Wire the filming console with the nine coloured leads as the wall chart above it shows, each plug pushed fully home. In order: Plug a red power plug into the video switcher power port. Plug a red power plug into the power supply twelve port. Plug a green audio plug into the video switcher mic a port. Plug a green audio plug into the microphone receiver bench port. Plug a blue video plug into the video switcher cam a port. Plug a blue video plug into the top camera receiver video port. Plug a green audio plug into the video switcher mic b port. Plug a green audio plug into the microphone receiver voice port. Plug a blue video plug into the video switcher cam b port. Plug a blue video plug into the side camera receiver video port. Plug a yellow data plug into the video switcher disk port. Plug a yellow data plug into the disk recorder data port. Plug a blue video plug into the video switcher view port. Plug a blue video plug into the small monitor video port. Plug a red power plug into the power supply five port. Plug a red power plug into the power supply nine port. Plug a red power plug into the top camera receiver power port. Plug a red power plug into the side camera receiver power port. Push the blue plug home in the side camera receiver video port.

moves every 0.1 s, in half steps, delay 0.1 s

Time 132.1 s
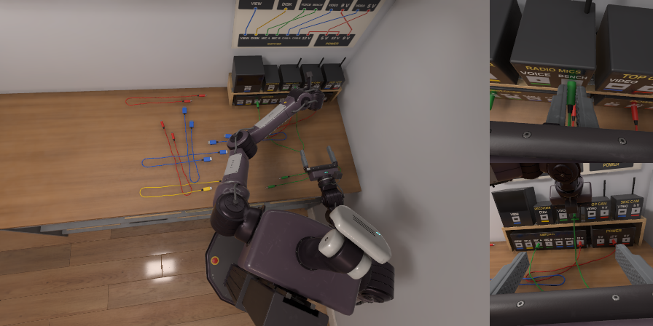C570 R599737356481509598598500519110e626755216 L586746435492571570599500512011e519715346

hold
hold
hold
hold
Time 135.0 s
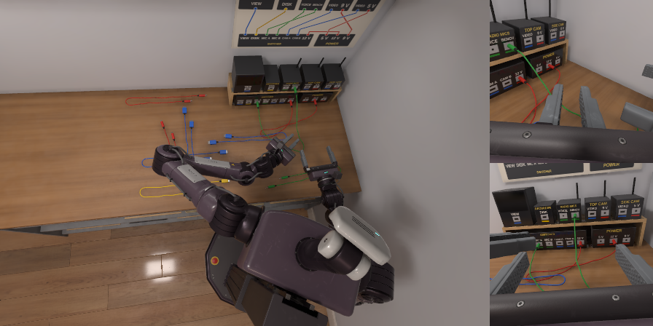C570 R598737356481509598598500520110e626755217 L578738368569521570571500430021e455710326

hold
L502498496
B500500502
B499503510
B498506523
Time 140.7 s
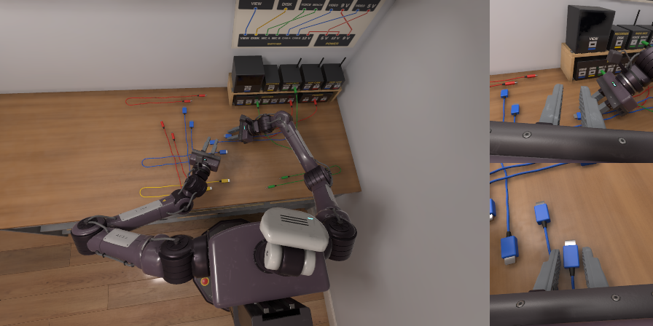C570 R510781387429571504505500600019e596730320 L492738362525521595597500475021e406710265

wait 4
R502498496
hold
R503498498
hold
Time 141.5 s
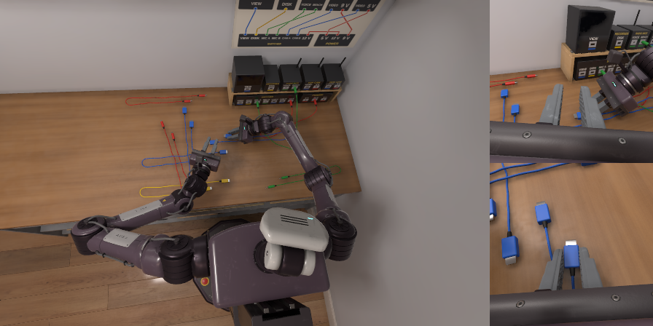C570 R510781386429571504505500600018e597730320 L492738362525521595597500475021e406710265

hold
hold
R502478496500504500500
R502460496500510500500
R511454501500518500500
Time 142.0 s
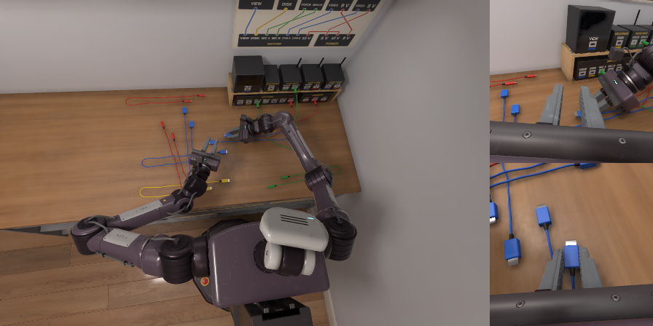C570 R510777386430571506509500600018e598731319 L492738362525521595597500474021e406710265

R522456508500526500500
R536462517500532500500
R550470524500536500500
R557478526501538502500
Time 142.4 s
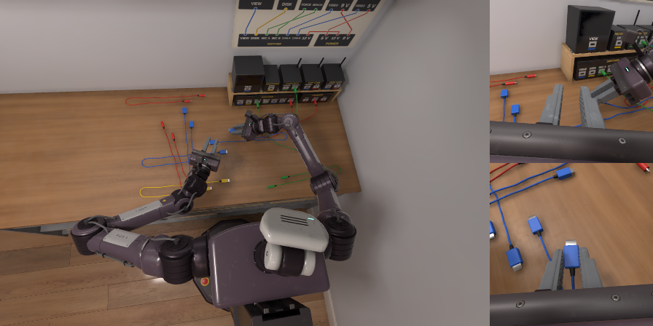C570 R518769390433571522532500595018e606734315 L492738362525521595597500474021e406710265

R560486527501538502500
R561490528500538500500
R561492528500536500500
R562492527502536499500
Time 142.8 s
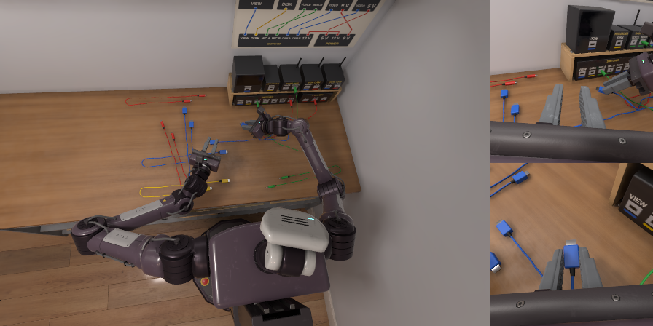C570 R531766397442571541558500582018e613736309 L492738362525521595597500474021e406710265

R562494527500538500500
R564494526500538500500
R564494526500538500500
R564494526500538500500
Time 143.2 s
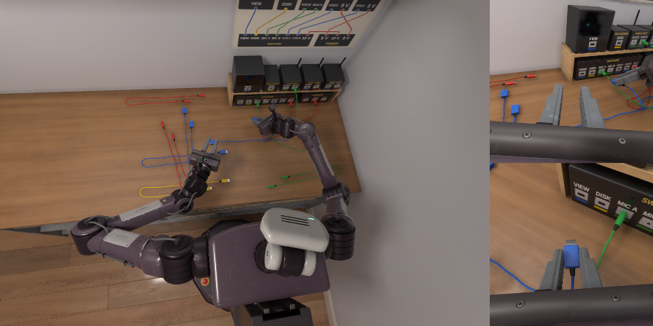C570 R545765403456571555579500562018e617737304 L492738362525521595597500474021e406710265

R562496527502538499500
R562500530502538499500
R559504532500538500500
R556512535500536500500
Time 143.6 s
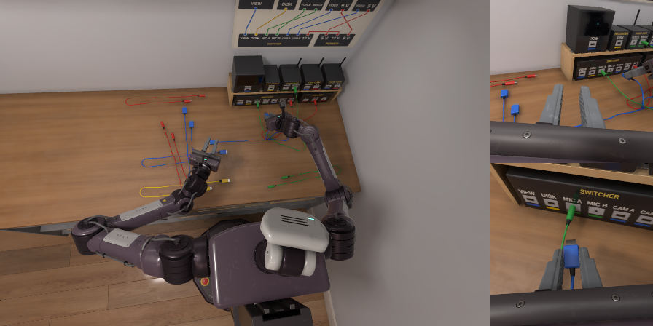C570 R558765410474571565593500537018e619738303 L492738362525521595597500474021e406710265

R550520537502536499500
R539528543502532499500
R529534546500524500500
R516530543500512500500
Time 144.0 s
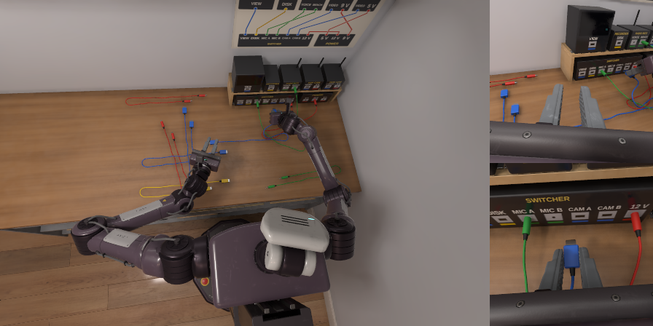C570 R567772420490571569599500514018e616737305 L492738362525521595597500475021e406710265

R507520538
R502508529
R498500517
hold
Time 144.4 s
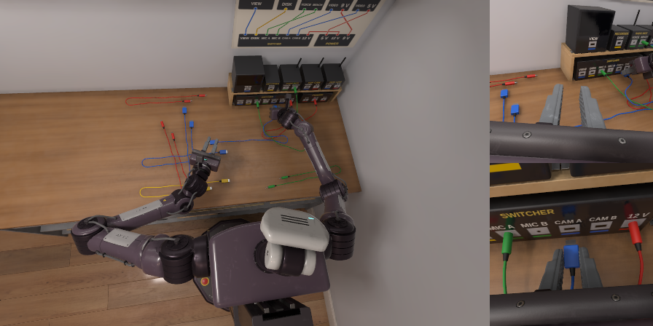C570 R568775427491571570599500513018e613736309 L492738362525521595597500475021e406710265

hold
R502498499
hold
hold
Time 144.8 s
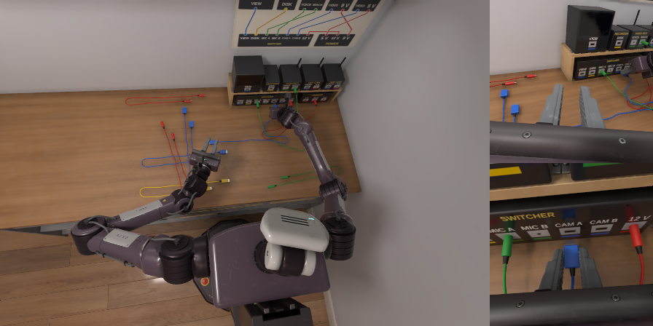C570 R568775427491571570599500513018e613736309 L492738362525521595597500474021e406710265

R498496507
R498494514
R498494514
R499496511
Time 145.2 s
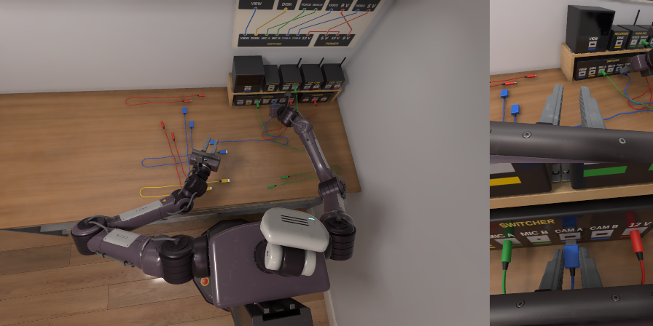C570 R568774430491571570599500513018e611735311 L492738362525521595597500475021e406710265

R499498511
R498498514
R498500520
R499500524
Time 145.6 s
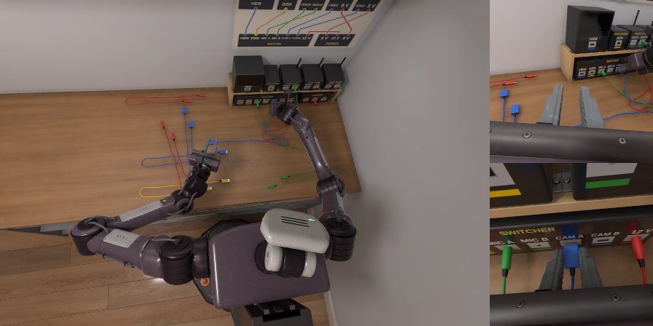C570 R567774432491572569599500513018e609733313 L492738361525521595597500474021e406710265

hold
L501500502
R501498504
R500498497
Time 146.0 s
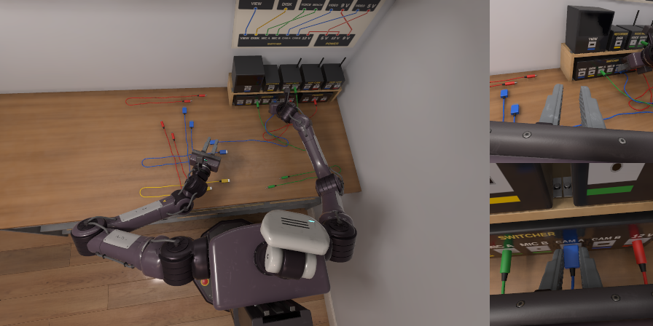C570 R567774432491572569599500513018e609733314 L492738362525521595597500474021e406710265

R502496496
hold
hold
R500496497503502500510
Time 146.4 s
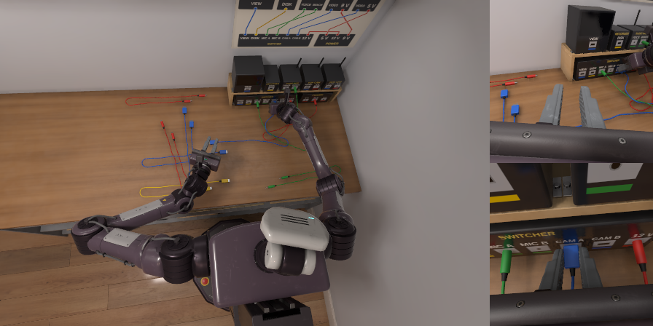C570 R567774432491571569599500513018e610734313 L492738362525521595597500475021e406710265

hold
hold
R500496497
hold
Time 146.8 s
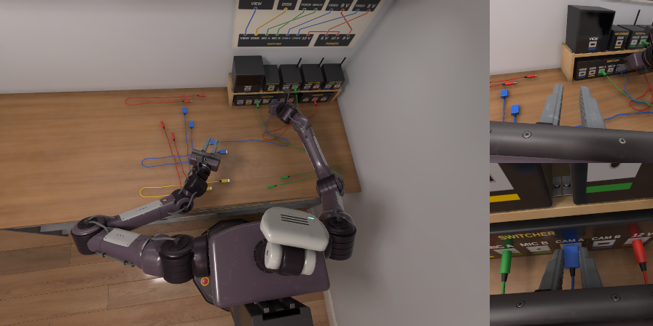C570 R567774432492571570599500512028e610734313 L492738362525521595597500475021e406710265

hold
R501494492
R502482483
R502468470500496500500
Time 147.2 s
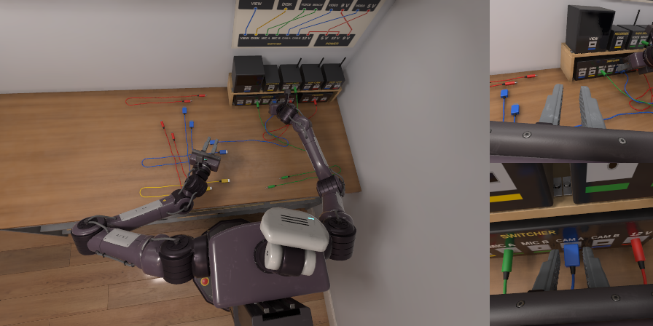C570 R567772431492571570599500512028e611734312 L492738362525521595597500475021e406710265

R499458457500492500500
R486460450500484500500
R467470449500474500500
R451480452500466500500e509502493
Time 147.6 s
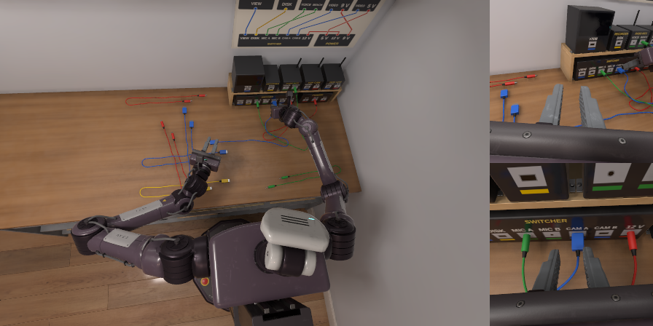C570 R564764421483570569597500524028e615736307 L492738362525521595597500474021e406710265

R441488455500464500500
R438492457500464500500
R435496460500462500500
R435498463500464500500
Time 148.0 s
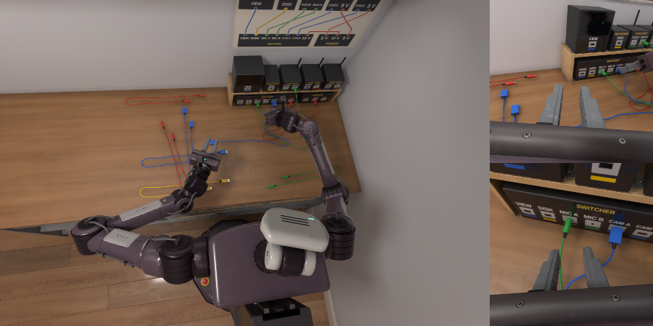C570 R551763411465570562587499550028e615737306 L492738362525521595597500475021e406710265

R435500463498464501500
R435500463498464501500
R437500463500464500500
R436500461500464500500
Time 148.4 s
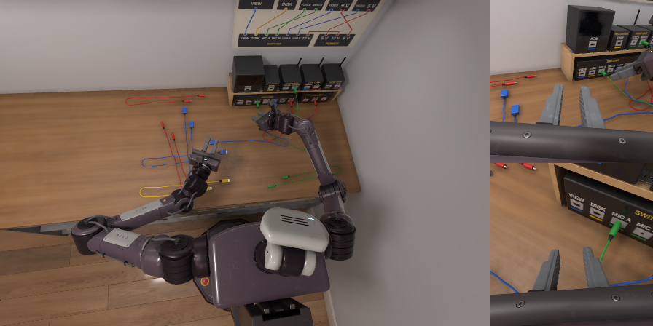C570 R537763404450571550570499571028e612737309 L492738362525521595597500475021e406710265

R436498461500464500500
R438498460500464500500
R438500460500464500500
R439500462500466500500
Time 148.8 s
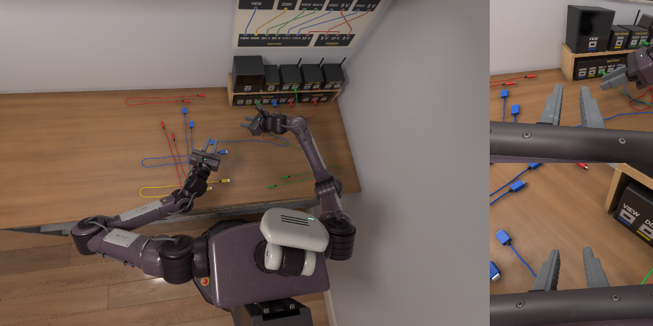C570 R523763395438571535548499588028e607735313 L492738362525521595597500475021e406710265

R439498462500466500500
R439500459500464500500
R439500459500464500500
R440504460500464500500
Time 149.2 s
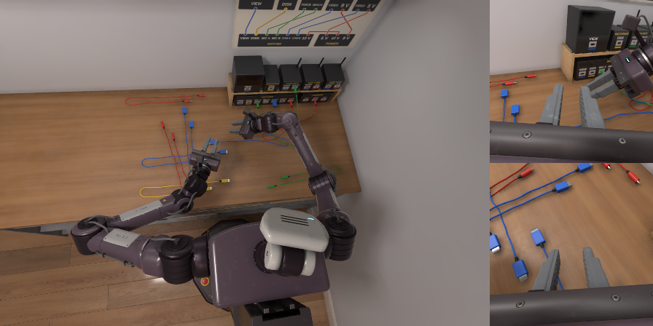C570 R509764387431571517523499597028e600733318 L492738362525521595597500475021e406710265

R440506460500464500500
R447512465500468500500
R456520471500472500500
R468526479500478500500
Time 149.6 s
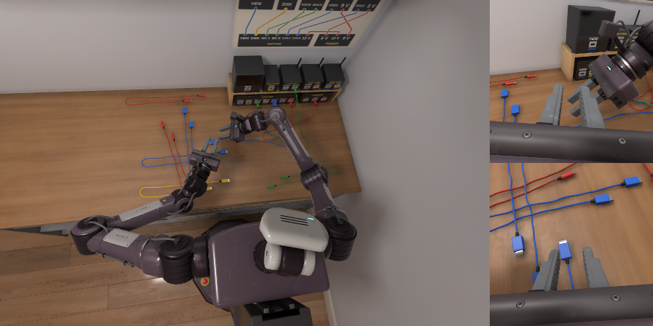C570 R497767379429571500498499600028e591729322 L492738362525521595597500475021e406710265

R481528489500486500500
R492522496501494502500
hold
R502500496500500500500
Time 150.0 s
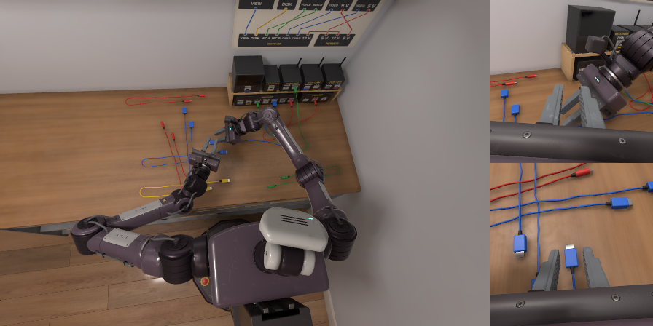C570 R494772378429571495492499600028e587728323 L492738362525521595597500475021e406710265

hold
hold
R495518497498496501500
R489536496498492501500
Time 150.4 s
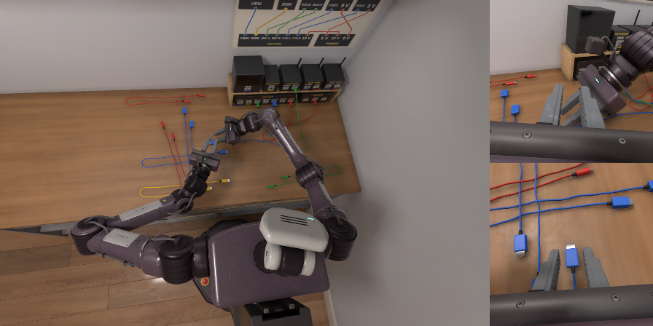C570 R493773378429571494490499600028e586727323 L492738362525521595597500475021e406710265

R492538496
R498532497500498500500
R499522496
R500512497
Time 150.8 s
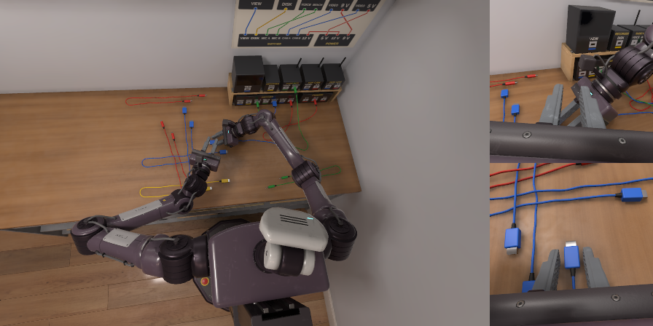C570 R492781377430570491488500599028e583727323 L492738362525521595597500475021e406710265

hold
hold
R503498498500500500471
hold
hold
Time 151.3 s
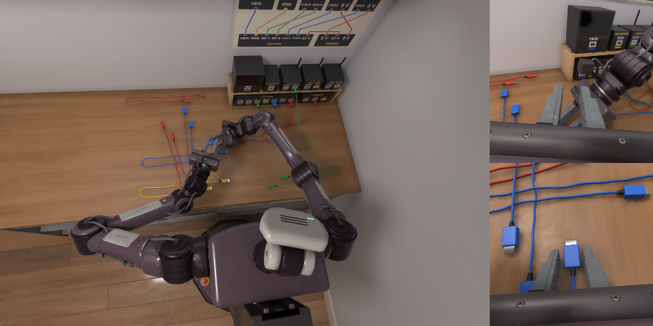C570 R492782377430571491488500599028e583727323 L492738362525521595597500474021e406710265

R502498499
hold
hold
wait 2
R500478497500502500500
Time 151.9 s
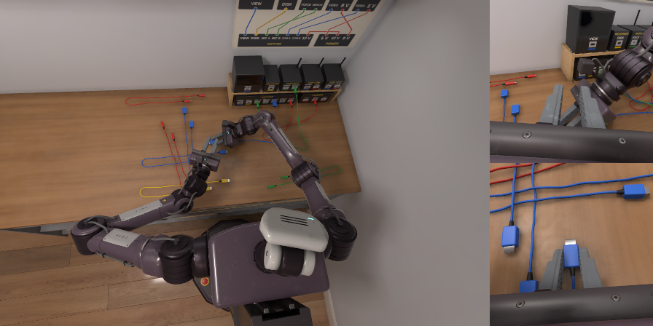C570 R492782377430571491488500599019e583727323 L492738362525521595597500475021e406710265

R503456498501506502500
R517444502501514502500
R533442509500522500500
R555450518500528500500
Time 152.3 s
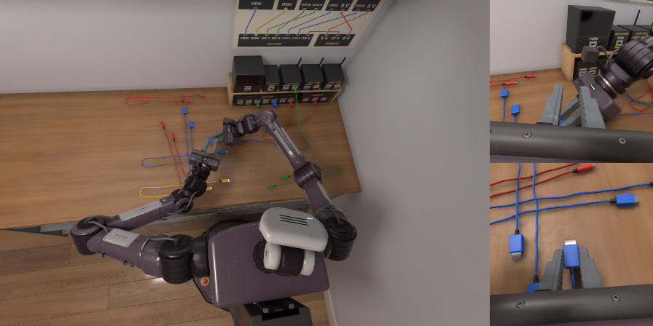C570 R494773378429570497496500600019e589730322 L492738362525521595597500474021e406710265

R573458524498530501500
R582466527498532501500
R584472528500532500500
R585478527500532500500
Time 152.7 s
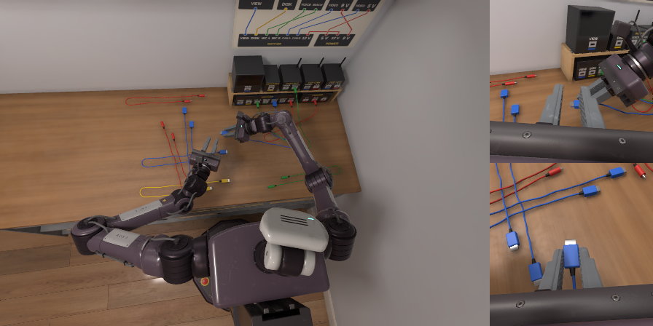C570 R510764384430570514519500598019e603733316 L492738362525521595597500474021e406710265

R585476527500532500500
R585476527500532500500
R586476528500532500500
R588476527500532500500
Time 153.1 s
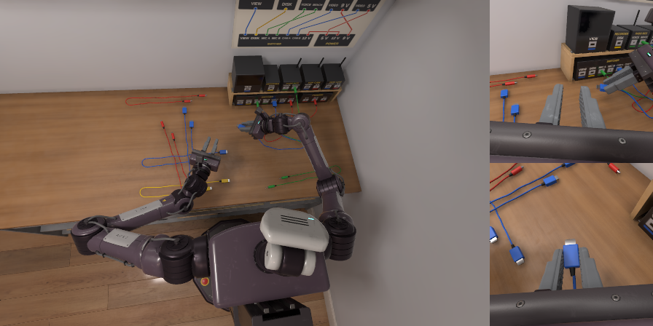C570 R528759390436571530543500590019e614734311 L492738362525521595597500474021e406710265

R588476527500534500500
R587476526500534500500
R587476526500532500500
R587476526500532500500e524494486
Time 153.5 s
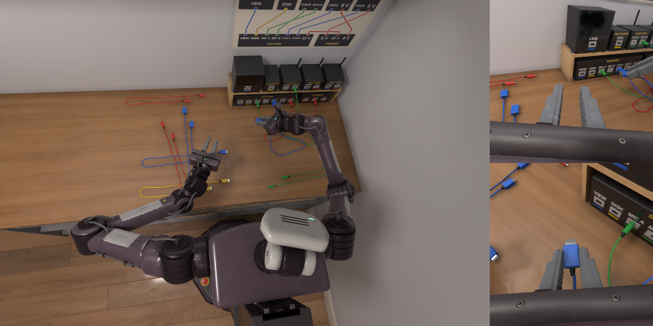C570 R548754397445570545564500577019e622732306 L492738362525521595597500474021e406710265

R587478526500532500500
R587476526500532500500
R590476526502532499500
R588476524499532498500
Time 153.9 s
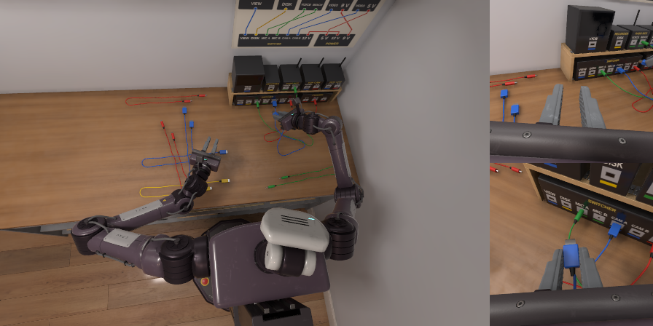C570 R567749403458570557581501559019e628730303 L492738362525521595597500474021e406710265

R588476524499534498500
R588476527500534500500
R586480531500532500500
R582486542502532499500
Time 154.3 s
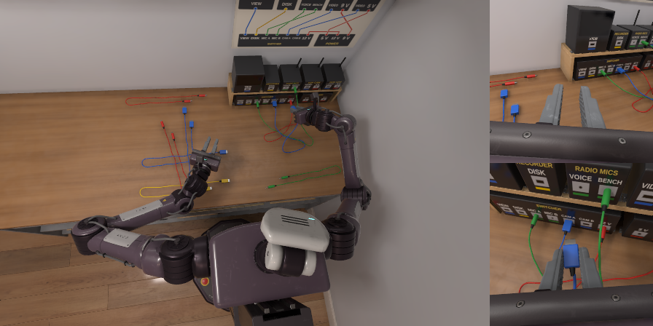C570 R586744410474571565593501536019e632727303 L492738362525521595597500474021e406710265

R574496551502532499500
R553508560500526500500
R532516566500520500500
R513514558
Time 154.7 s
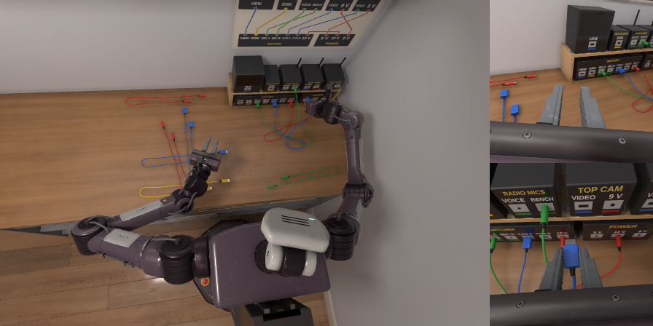C570 R601745422488571569599501516019e629724308 L493738362525521595597500475021e406710265

R505508545
R500502528502500499500
R495498517
hold
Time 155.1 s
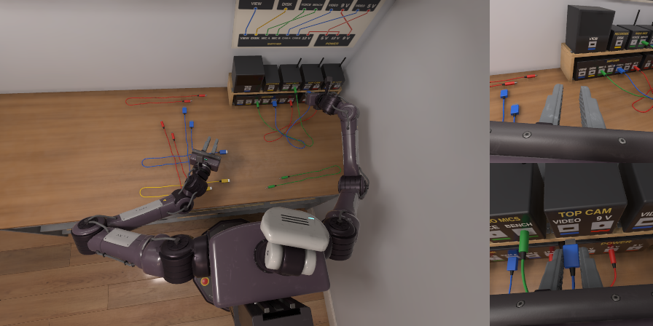C570 R602747431491571570599500513019e626722313 L492738362525521595597500474021e406710265

R498496501
hold
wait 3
R498500497
hold
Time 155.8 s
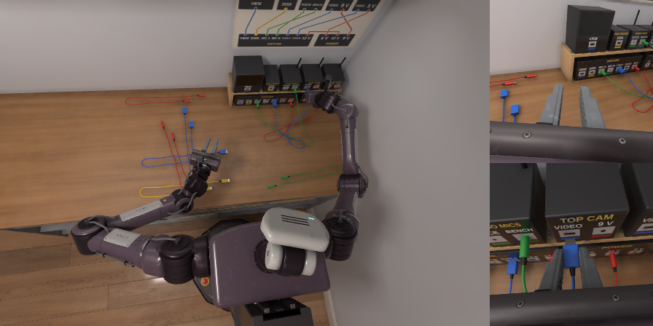C570 R602747432491571570599500513019e626722313 L492738362525521595597500475021e406710265

R498498497
hold
hold
hold
R500496503
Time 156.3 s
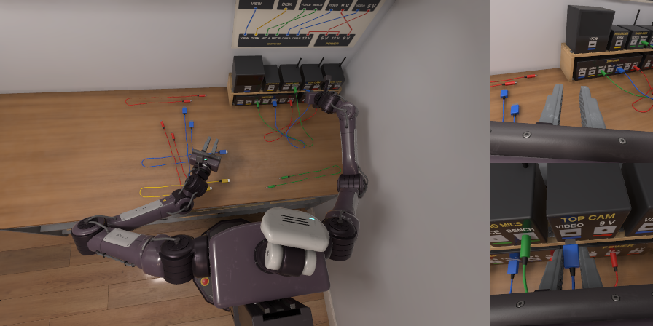C570 R601747432491571570599500513019e626722313 L492738362525521595597500475021e406710265

R501494507
R499496508
R497496510
R497496510
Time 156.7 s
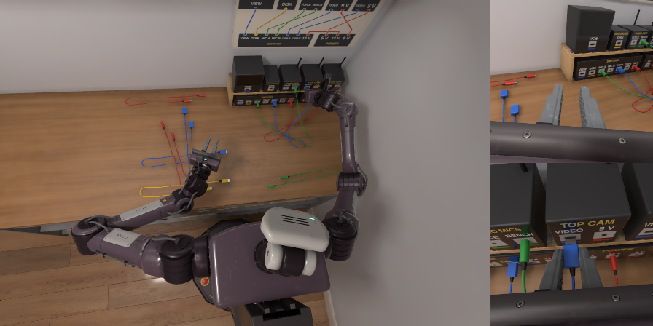C570 R601746435491571570599500513019e624721315 L492738362525521595597500475021e406710265

R497498512
R497498518
R497500522
R498500520
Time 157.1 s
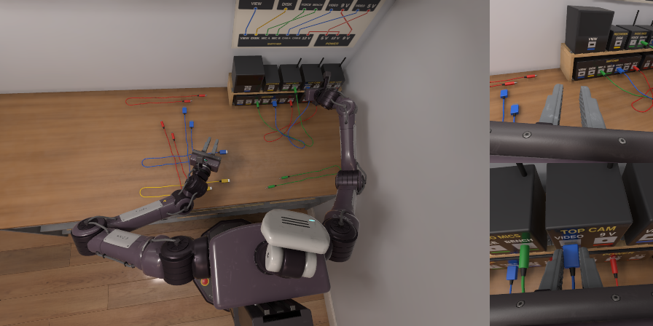C570 R601746437491572569599500513019e622720317 L493738361525521595597500474021e406710265

hold
R500498503
R501498494
hold
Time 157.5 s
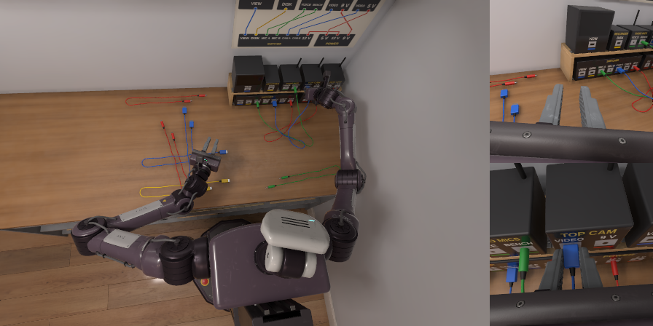C570 R601746437491571570599500513019e623720316 L492738362525521595597500475021e406710265

hold
R499496496
hold
R499496496500500500510
hold
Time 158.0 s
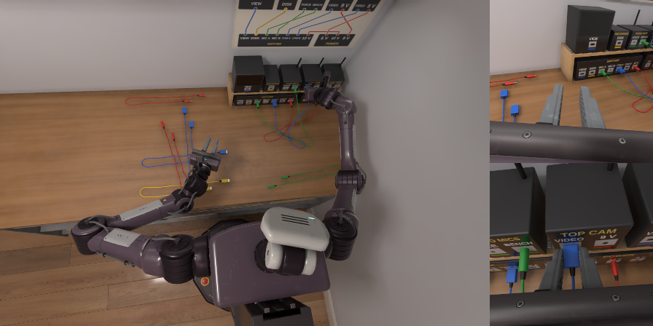C570 R601746437491571570599500513019e623720316 L492738362525521595597500475021e406710265

hold
hold
hold
hold
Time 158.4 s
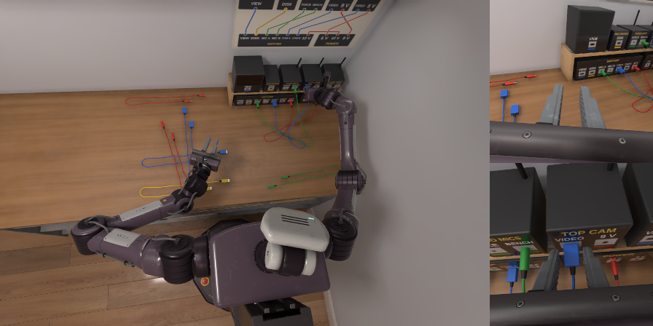C570 R601746436491571570599500513029e623720316 L492738362525521595597500475021e406710265

R500498497
R500486487
R503474475
R505462461502494499500
R500458449500488500492
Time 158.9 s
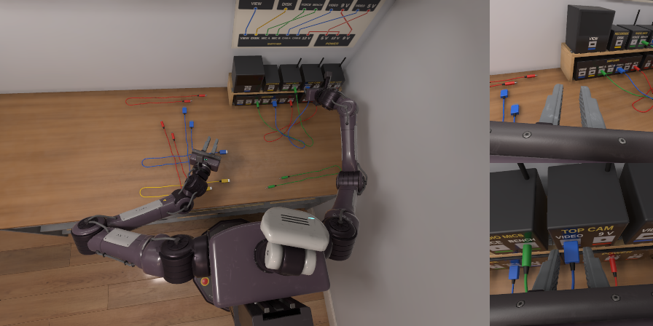C570 R602743433491571570599500513029e626721314 L492738362525521595597500474021e406710265

R497462438500478500500
R492470432500470500500
R490480426500466500500e535496467
R486490424498464501500e547486460
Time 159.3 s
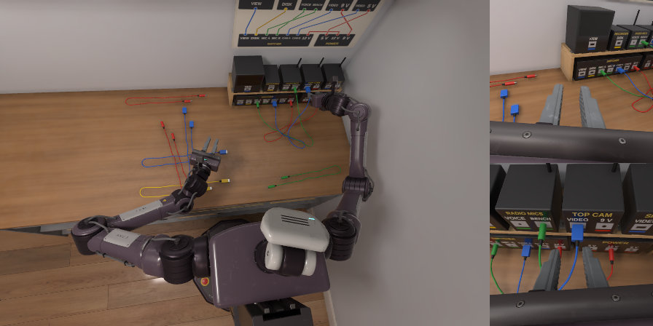C570 R601735419479570568595499531021e633721307 L492738362525521595597500474021e406710265

R485502423498464501500e555476454
R482510422498462501500e554472449
R480514424500462500500e549472449
R479520425500464500500e543472451
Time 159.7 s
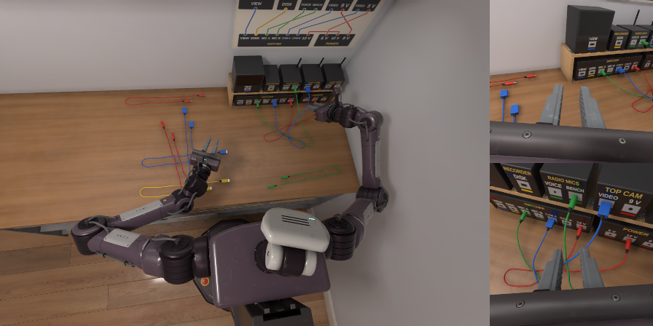C570 R598736403461571559583500555021e645715296 L493738362525521595597500474021e406710265

R479526425498464501500e537470453
R480526427498464501500
R481528428500464500500
R480530427500464500500
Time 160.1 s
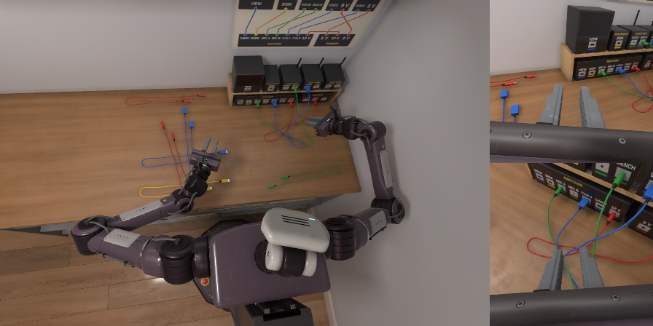C570 R594742387447571547566500575021e652710286 L493738362525521595597500474021e406710265

R481530428500464500500
R481530428500464500500
R481530428498464501500
R481528428498464501500
